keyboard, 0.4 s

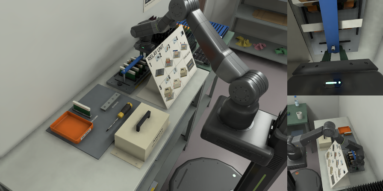R 50 898 1298, 0 100 0, -86 0 51, 25. Base. Camera 934, 4 68 74, 100 -5 0

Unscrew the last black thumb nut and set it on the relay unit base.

> a1 z13
